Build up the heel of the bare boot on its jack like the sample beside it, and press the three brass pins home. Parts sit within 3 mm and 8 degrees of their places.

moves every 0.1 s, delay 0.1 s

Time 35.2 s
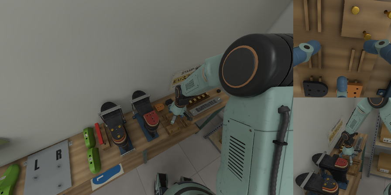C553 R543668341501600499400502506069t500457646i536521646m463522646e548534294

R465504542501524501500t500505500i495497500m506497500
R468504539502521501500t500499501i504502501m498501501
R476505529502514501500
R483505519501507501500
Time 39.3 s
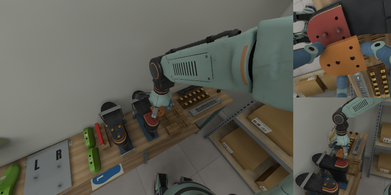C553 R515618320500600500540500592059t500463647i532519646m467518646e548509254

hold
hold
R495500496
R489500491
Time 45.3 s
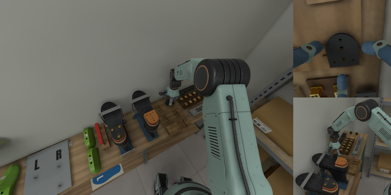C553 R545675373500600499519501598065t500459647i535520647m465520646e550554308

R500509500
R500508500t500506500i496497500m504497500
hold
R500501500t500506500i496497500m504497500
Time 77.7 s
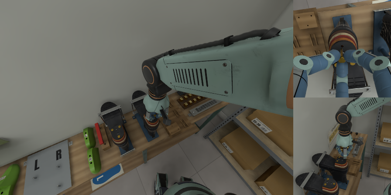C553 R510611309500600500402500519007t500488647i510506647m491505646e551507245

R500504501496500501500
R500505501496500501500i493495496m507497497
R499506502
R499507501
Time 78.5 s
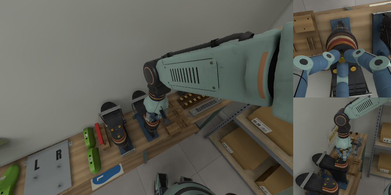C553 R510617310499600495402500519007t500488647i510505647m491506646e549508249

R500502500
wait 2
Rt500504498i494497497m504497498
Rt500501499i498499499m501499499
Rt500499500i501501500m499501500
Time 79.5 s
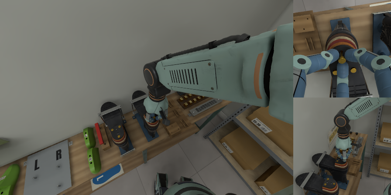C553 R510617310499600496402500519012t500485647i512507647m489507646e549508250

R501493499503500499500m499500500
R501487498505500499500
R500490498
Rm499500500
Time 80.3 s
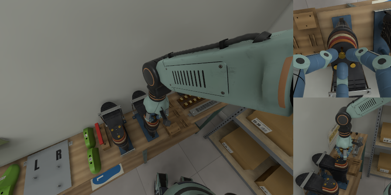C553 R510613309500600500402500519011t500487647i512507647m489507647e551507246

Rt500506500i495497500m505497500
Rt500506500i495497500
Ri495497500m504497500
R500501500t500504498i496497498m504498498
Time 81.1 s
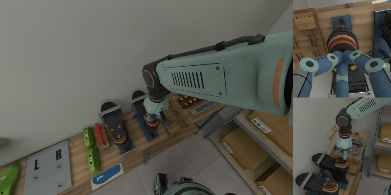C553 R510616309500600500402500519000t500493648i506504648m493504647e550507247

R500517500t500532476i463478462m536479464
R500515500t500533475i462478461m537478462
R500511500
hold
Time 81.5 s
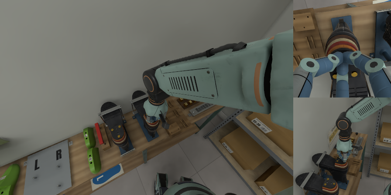C553 R510620310499600500402499519000t500495647i505504647m494504646e549508249

hold
R500514500
R500516500
R500517500
Rt500531476
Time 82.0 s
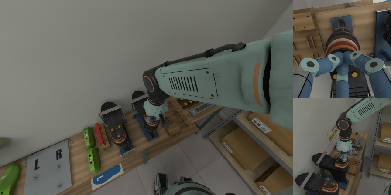C553 R509620310499600501402499519000t500495647i505504647m494504646e549508250

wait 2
R500503500t500526480i468480468m532481469
R500489500t500502494i490493489m510494489
R500469499t500477500i521511499m480511499
R501453497t500465501i532518501m470517501
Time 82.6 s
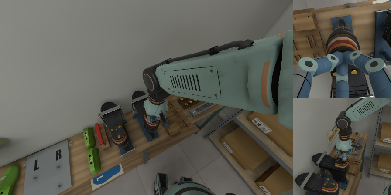C553 R510614309500600500402500519000t500491645i507503644m493503644e551507245

R501451496i531518502m470518503
R500456496t500479501
R500467497t500492499
R500478498i503502500
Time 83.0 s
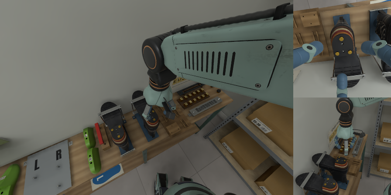C553 R510597308500600500402500519066t500459647i536520646m465520647e555506239

R500489499
hold
R500500500
hold
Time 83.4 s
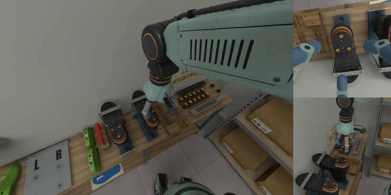C553 R510592308500600500402500519069t500457646i537521647m463521647e556506237

hold
hold
hold
hold
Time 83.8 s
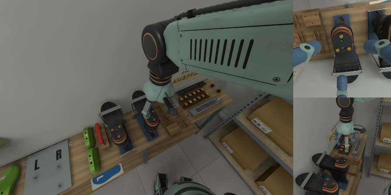C553 R510592308500600500402500519069t500457646i537521647m463521647e556506237

hold
hold
hold
hold
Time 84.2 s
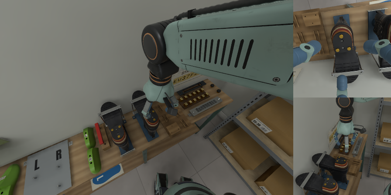C553 R510592308500600500402500519069t500457646i537521647m463521647e556506237

done
